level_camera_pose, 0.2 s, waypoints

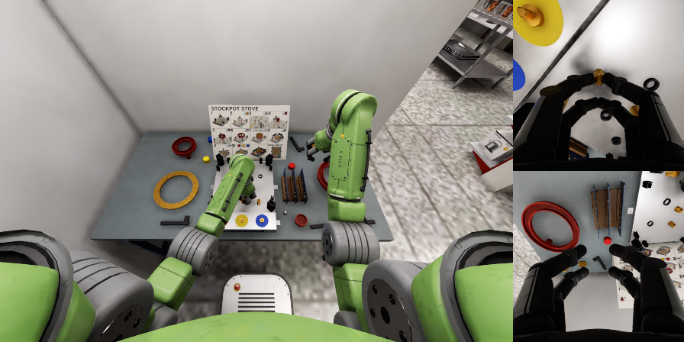R 230 500 421, 2 96 27, -100 0 7, 30, tips 18 -23 146, 18 23 147, -18 23 147, -18 -23 147. L -52 764 378, 0 100 0, -70 0 71, 8, tips 20 12 145, 18 -12 146, -18 -4 142, -18 4 142. Base. Head 0 55. Camera 820, 0 82 57, 100 0 0
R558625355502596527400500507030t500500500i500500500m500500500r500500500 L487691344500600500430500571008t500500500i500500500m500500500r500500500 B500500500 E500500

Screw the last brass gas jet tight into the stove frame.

R558625355502596528400500507030t500500501 L487691344500600500437501577000t499463474i500551454m500542463r500458462 B500500501
